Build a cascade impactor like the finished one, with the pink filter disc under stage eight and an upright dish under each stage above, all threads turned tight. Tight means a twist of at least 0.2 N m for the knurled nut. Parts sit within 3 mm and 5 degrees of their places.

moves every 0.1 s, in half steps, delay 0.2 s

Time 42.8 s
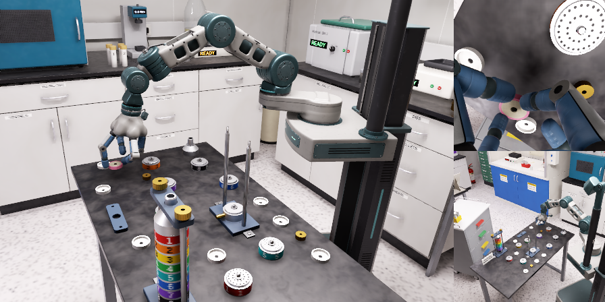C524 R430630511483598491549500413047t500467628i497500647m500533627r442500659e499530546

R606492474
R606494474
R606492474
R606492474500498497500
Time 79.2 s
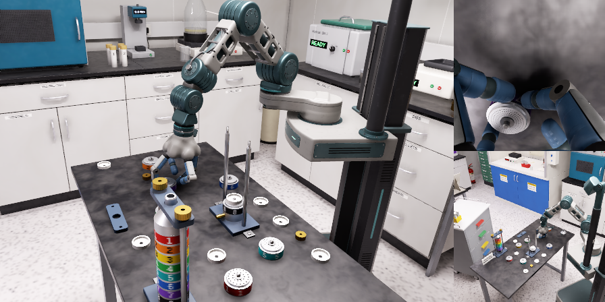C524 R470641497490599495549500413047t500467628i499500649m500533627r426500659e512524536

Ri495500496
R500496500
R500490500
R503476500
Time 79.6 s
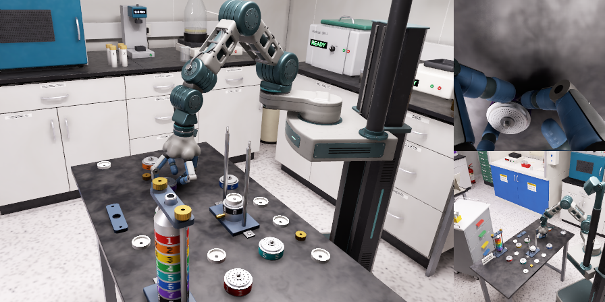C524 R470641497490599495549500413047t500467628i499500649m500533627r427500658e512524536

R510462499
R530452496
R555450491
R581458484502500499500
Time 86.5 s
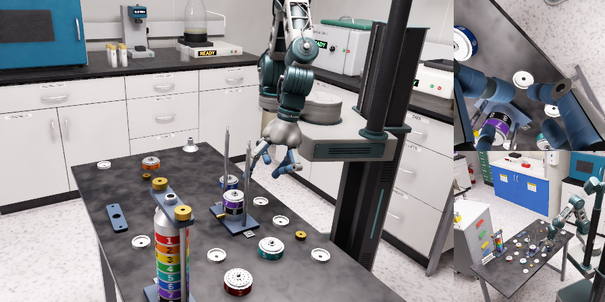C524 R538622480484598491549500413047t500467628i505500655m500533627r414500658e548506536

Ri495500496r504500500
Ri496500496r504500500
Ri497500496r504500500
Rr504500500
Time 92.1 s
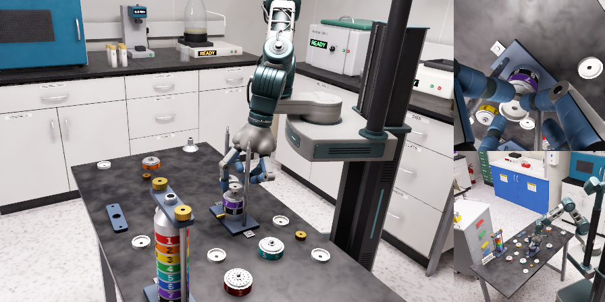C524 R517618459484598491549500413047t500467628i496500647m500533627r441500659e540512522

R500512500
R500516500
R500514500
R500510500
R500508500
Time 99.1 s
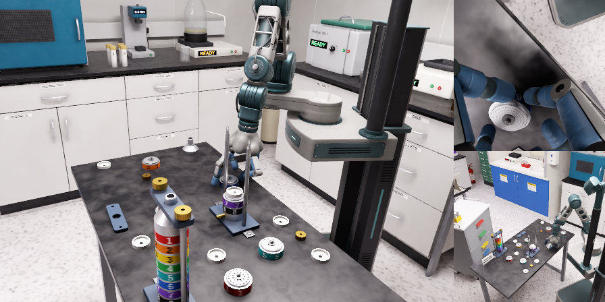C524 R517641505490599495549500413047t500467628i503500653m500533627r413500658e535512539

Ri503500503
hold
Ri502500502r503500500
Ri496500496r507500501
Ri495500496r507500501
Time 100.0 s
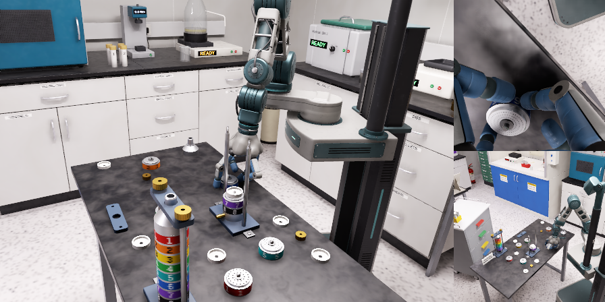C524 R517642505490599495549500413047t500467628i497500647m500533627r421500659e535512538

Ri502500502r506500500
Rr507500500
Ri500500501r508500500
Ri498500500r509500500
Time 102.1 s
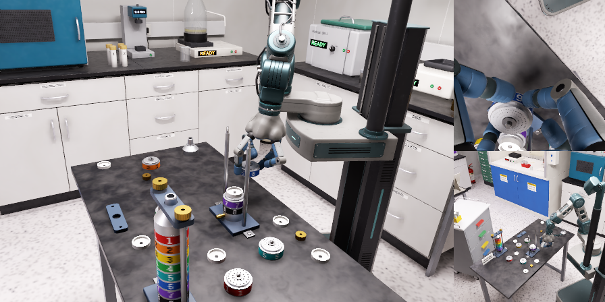C524 R529617479492600496549501413047t500467628i501500649m500533627r430500658e543506536

R462500433
R454518455500500500500
R458520472
R470516483
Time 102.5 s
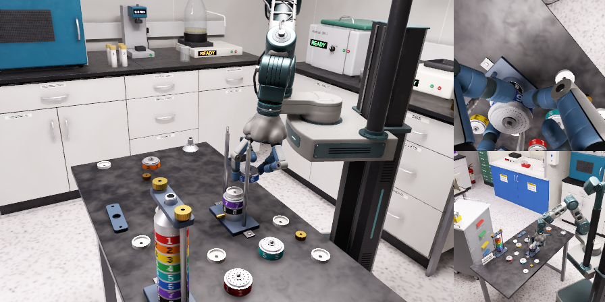C524 R524614463493600497549501413047t500467628i501500649m500533627r430500658e540511523

R485508492
hold
hold
hold
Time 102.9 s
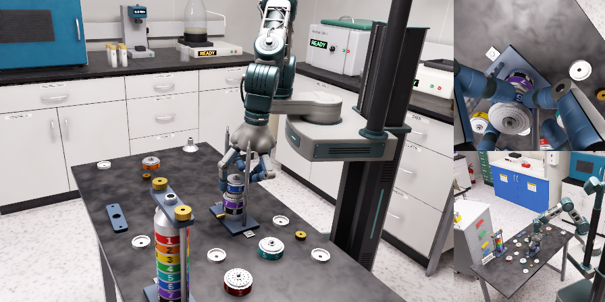C524 R518617460493600497549500413047t500467628i501500649m500533627r430500658e538512520

R498508501
R498516501498500501500
R498518501
R500516500
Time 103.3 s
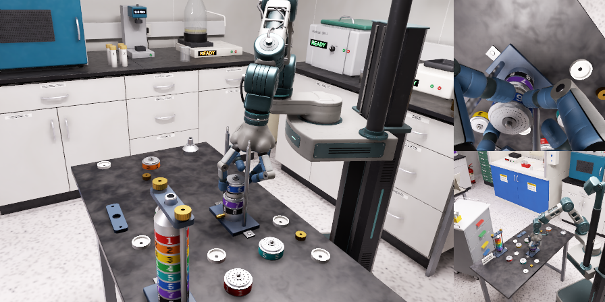C524 R518618460493600496549500413047t500467628i501500649m500533627r430500658e538513520

R500514500
R500512500
R500510500
R500508500
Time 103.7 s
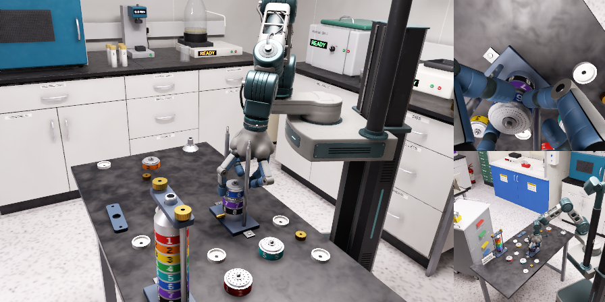C524 R518622460492600496549500413047t500467628i501500649m500533627r430500658e537514519

R500506500
R500504500
R500502500
hold
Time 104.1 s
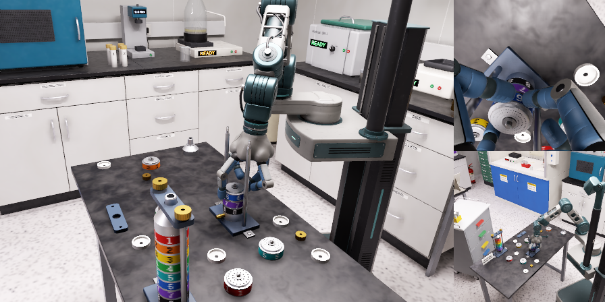C524 R518623460492600496549500413047t500467628i501500649m500533627r430500658e537515518

hold
Ri508500505r495500500
Ri510500506
Ri512500507r495500500
Ri507500504r495500500
Ri501500502r495500500
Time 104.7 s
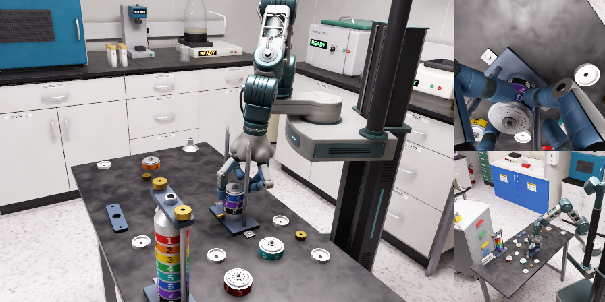C524 R518623460492600496549500413047t500467628i507500653m500533627r426500658e537515518

Rr495500500
Ri498500501r494500500
Rr494500500
Rr494500499
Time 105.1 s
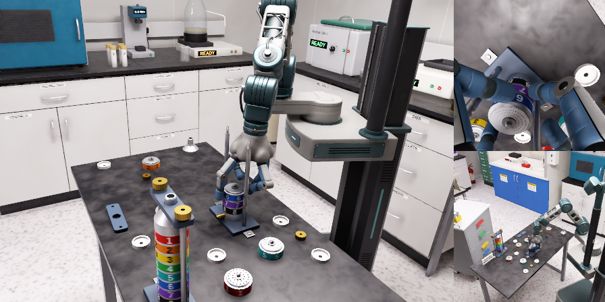C524 R518624460492600496549500413047t500467628i510500656m500533627r421500658e537515518

Rr495500499
hold
hold
R500482500
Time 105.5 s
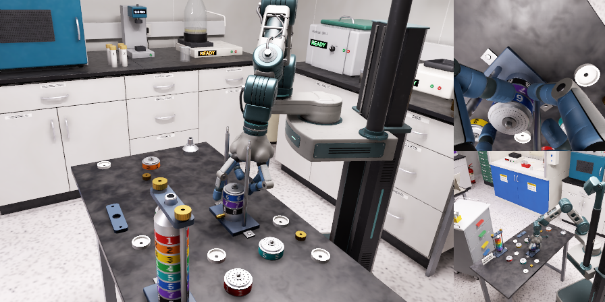C524 R518624460492600496549500413047t500467628i509500657m500533627r414500658e537515518

R501462502
R507452505
R516454510
R535462520
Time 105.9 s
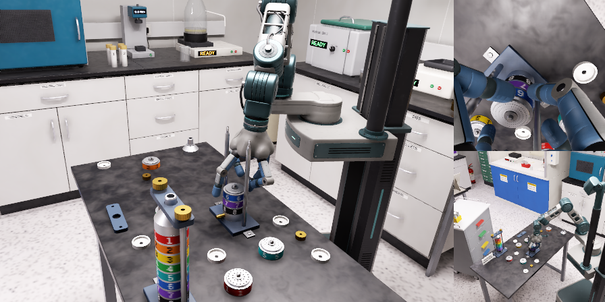C524 R518618460492600495549500413047t500467628i509500657m500533627r413500657e538512521

R559470529
R580476524e531482537
R593482505500498500500e532492520
R589500469498500501500
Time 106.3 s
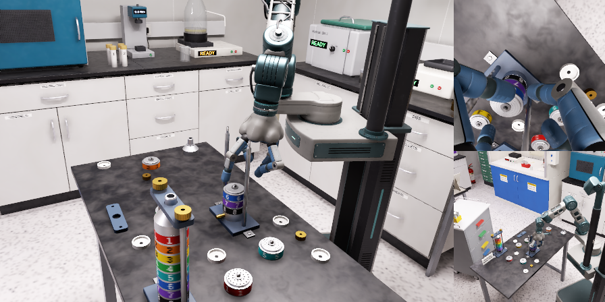C524 R528611464492600495549500413047t500467628i509500657m500533627r413500657e544507529

R578516434498500504500
R570528415498500504500
R564530412498500504500
R563528413497500505500
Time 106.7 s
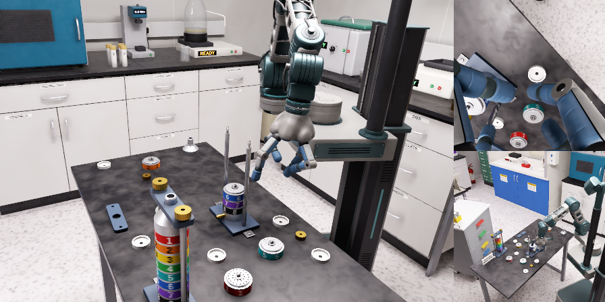C524 R546611455490599494549500413047t500467628i509500657m500533627r413500657e551510519

R563528413497500505500
R561528414497498505500
R555526420495500504500
R544520437495500504500
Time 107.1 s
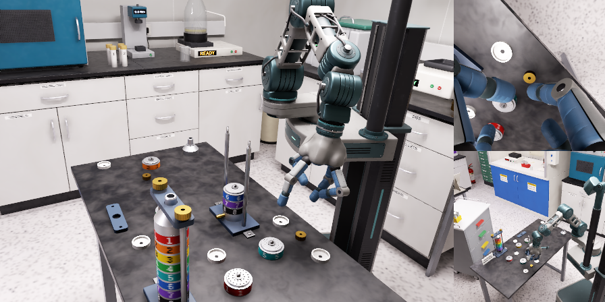C524 R559618437486599493549501413047t500467628i509500657m500533627r413500657e560518501

R531514459
R516506479
hold
hold
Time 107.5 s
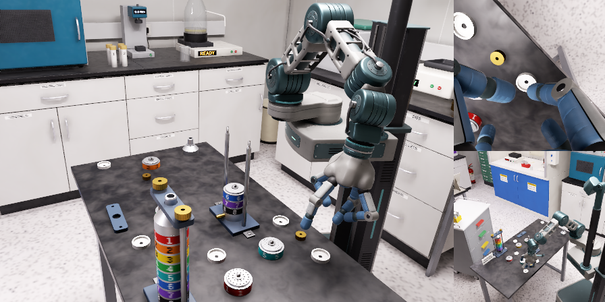C524 R568622425484598492549501413047t500467628i509500657m500533627r413500657e566523492

R498500501
Ri492500495r504500500
Ri491500495r505500500
Ri492500495r505500500
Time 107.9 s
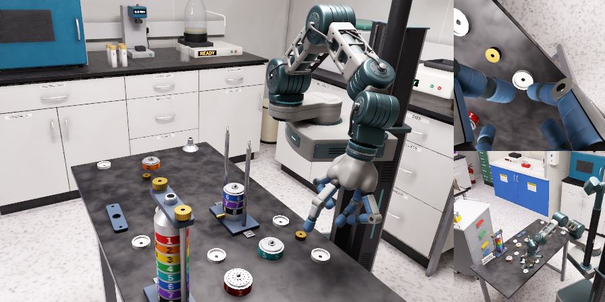C524 R568622424484598491549500413047t500467628i509500657m500533627r413500657e566523492

Ri494500495r506500500
Rr506500500
Ri497500496r506500500
Ri497500497r506500500
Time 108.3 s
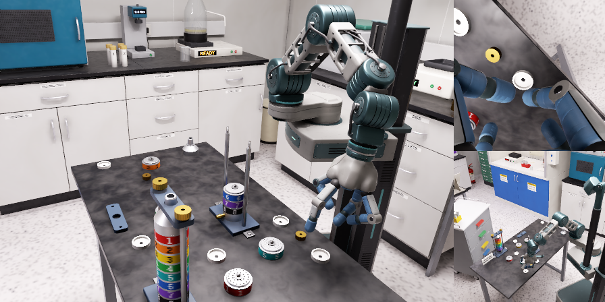C524 R568622424484598491549500413047t500467628i500500651m500533627r420500658e566523492

hold
hold
Ri499500499
hold
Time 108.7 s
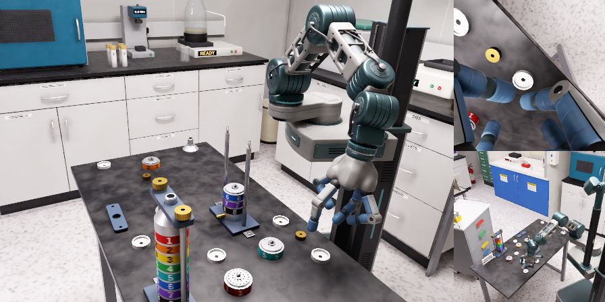C524 R568622425484598491549500413047t500467628i496500647m500533627r427500658e566523492

hold
R500524500
R500550497
R500564497
R502566499
R500558500
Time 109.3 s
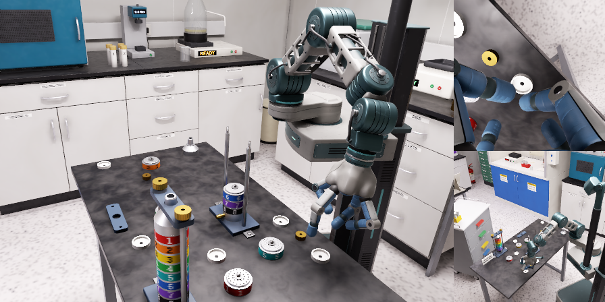C524 R568629424484598491549500413047t500467628i496500647m500533627r427500658e567527489

R500548500
R500534500
R501522502
R501510502
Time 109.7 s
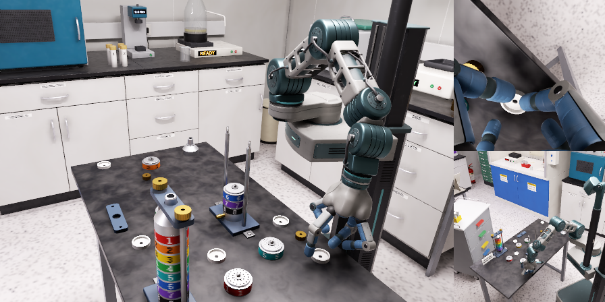C524 R568641424484598492549501413047t500467628i496500647m500533627r427500658e568532485

hold
R500500500
hold
Rr507500501
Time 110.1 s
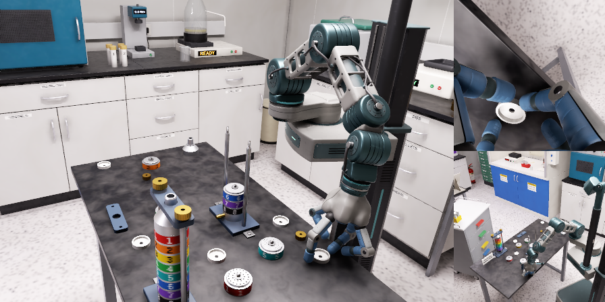C524 R568643424484598491549500413047t500467628i496500647m500533627r427500658e568533484

hold
Rr508500501
Rr508500500
Rr508500500
Rr508500500
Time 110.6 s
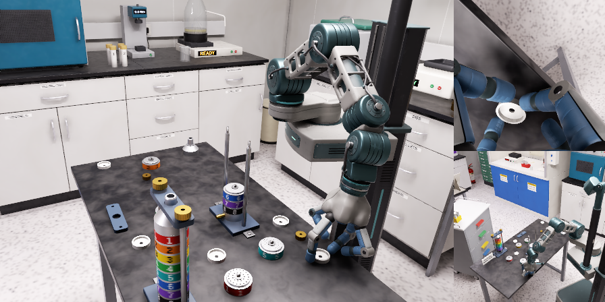C524 R568643424484598491549500413047t500467628i496500647m500533627r435500659e568533484

Rr508500500
Rr508500500
hold
Ri499500499
Ri498500498
hold
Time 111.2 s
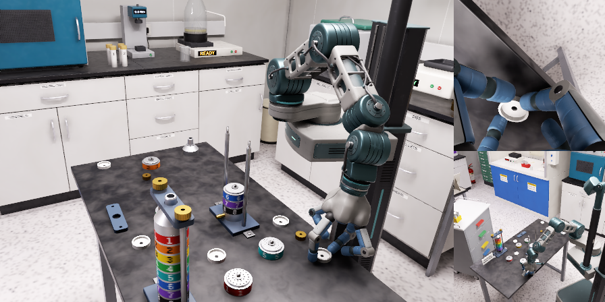C524 R568643424484598491549500413047t500467628i497500647m500533627r441500659e568533484

Ri497500497
hold
R500498500
R500496500
R500490500
R498484501
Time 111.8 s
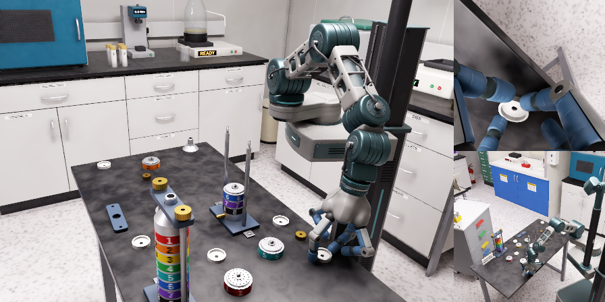C524 R568642424484598491549500413047t500467628i497500646m500533627r441500659e568533484

R498474501
R498462504
R490446516
R477438535e477460551
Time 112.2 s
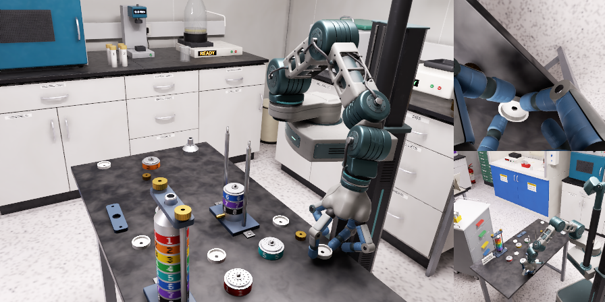C524 R568638424484598491549500413047t500467628i497500646m500533627r441500659e567530487

R462444558e467460567
R451454575e464454572
R445460583
R442460583
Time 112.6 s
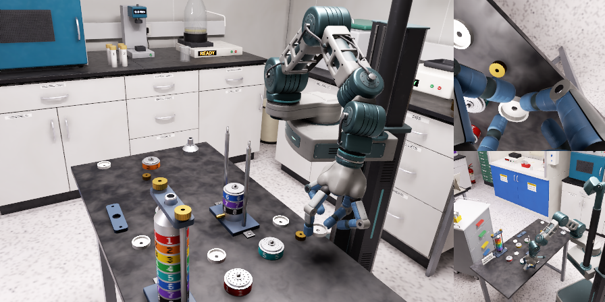C524 R562626433484598491549500413047t500467628i497500646m500533627r441500659e561520500

R438458581
R435458578
R429460568
R421462559
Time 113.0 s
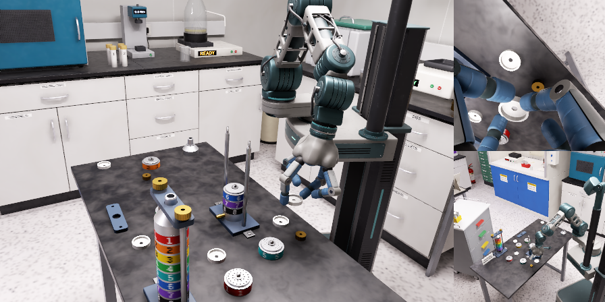C524 R549617451484598490549499413047t500467628i497500646m500533627r441500659e553511518

R411466546
R408476530
R416498506
R431518483
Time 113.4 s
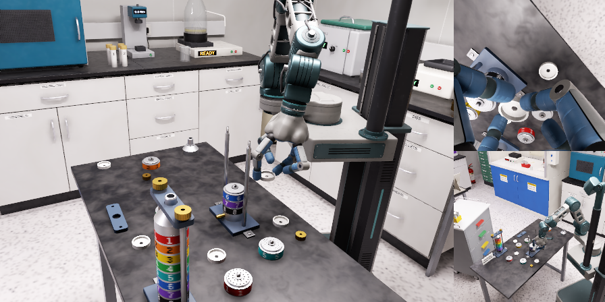C524 R532610462484598491549500413047t500467628i497500646m500533627r441500659e545507530

R451524476
R469516482
R485508492
R495502497
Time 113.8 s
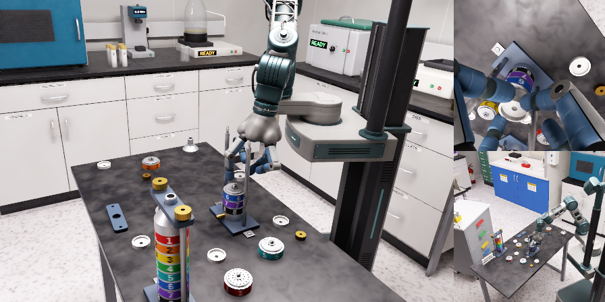C524 R518613460485598492549500413047t500467628i497500646m500533627r441500659e541510524

hold
hold
R501506502498500501500
R500514500498500504500
